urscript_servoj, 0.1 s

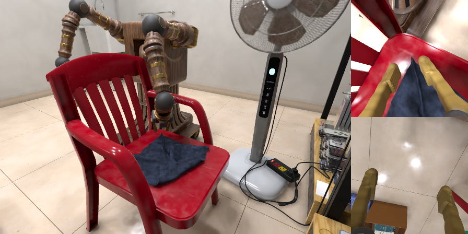R joints 121 1 1 96 -2 -24 1, 475 -239 453, 0 0 -100, 0 100 0, 100. L joints 104 3 -25 84 45 -66 -9, 381 313 413, -40 -41 -82, -69 72 -3, 33. Torso joints 17. Camera 987 797 826, -75 -50 -42, -56 83 0
servoj([2.1151, 0.0096, 0.0088, 1.6784, -0.0303, -0.4221, 0.0241]) # right
rq_move(0) # right
servoj([1.8119, 0.0586, -0.4434, 1.4623, 0.7910, -1.1441, -0.1596]) # left
rq_move(171) # left
set_torso([0.017])

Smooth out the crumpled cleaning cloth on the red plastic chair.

servoj([2.1122, 0.0099, 0.0088, 1.6773, -0.0304, -0.4202, 0.0238]) # right
servoj([1.9340, 0.0415, -0.5178, 1.4962, 0.7379, -1.1689, -0.2051]) # left
rq_move(155) # left
set_torso([0.018])
